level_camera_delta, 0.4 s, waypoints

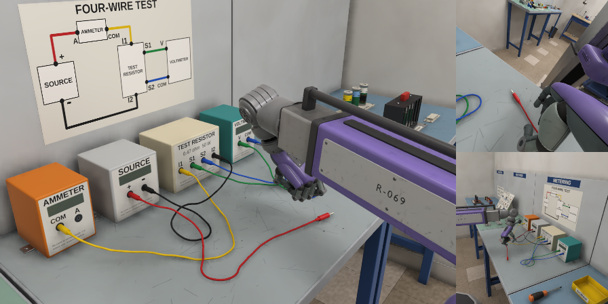R 150 453 810, -7 94 33, 84 23 -49, 19, tips 17 22 105, 17 74 105, 6 37 87, -8 32 78, -18 32 70. Base. Camera 532, 0 40 92, 100 0 0

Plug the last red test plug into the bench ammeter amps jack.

R552532499493517496500t500500500i500500500m500500500r500500499l501500500 B500500500
